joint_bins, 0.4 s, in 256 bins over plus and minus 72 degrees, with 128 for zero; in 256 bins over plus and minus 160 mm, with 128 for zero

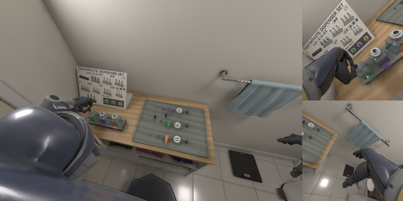R joints 50 34 -13 117 35 -115 -17, 411 -360 335, 0 0 -100, 100 9 0, 96, tips 15 -12 123, 21 106 124, 4 106 125, -13 107 122, -28 104 102. L joints 71 30 6 73 35 -89 -69, 314 607 147, 4 0 -100, -100 -6 -4, 0, tips 17 -35 106, 19 -56 108, 6 -44 68, -10 -41 60, -21 -40 55. Torso joints 714. Base. Head 26 50. Camera 102 34 770, 58 28 -77, 44 -90 0

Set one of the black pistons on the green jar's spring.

128 128 128 128 128 128 128 255 128 128 128 128 128 128 128 128 128 128 128 128 128 128 128 128 128 128 128 128 128 129 19 128 133 130 128 123 129 128 128 128 128 128 128 128 128 128 128 128 128 128 128 128
